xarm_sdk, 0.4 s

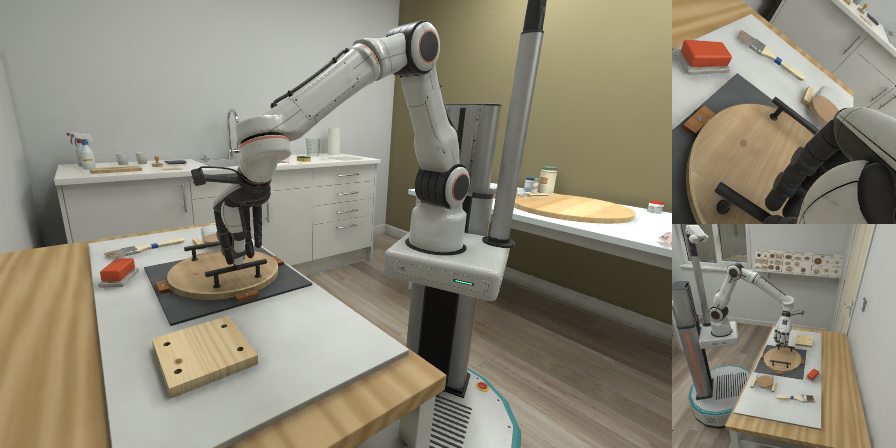R 511 -333 97, -1 1 -100, -43 -90 -1, 4, tips 21 53 177, 30 78 178, 6 80 178, -18 79 173, -40 82 155. Base. Camera 1039 215 395, -84 -47 -29, -49 87 2
arm.set_servo_cartesian([511.2, -332.5, 96.9, -179.7, 0.7, -25.3])
arm.set_gripper_position(27)
arm.move_thumb(21.4, 53.3, 176.5)
arm.move_index(29.6, 78.2, 178.2)
arm.move_middle(6.2, 79.7, 177.8)
arm.move_ring(-18.1, 78.8, 172.6)
arm.move_little(-39.5, 81.7, 155.0)
base.move(0.0, 0.0, 0.0)

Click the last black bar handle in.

arm.set_servo_cartesian([510.7, -332.3, 93.6, -179.7, 0.7, -25.3])
arm.set_gripper_position(0)
arm.move_thumb(21.5, 58.4, 176.5)
arm.move_index(29.6, 73.8, 178.2)
arm.move_middle(6.2, 73.7, 177.8)
arm.move_ring(-18.1, 74.3, 172.6)
arm.move_little(-39.5, 77.3, 155.0)
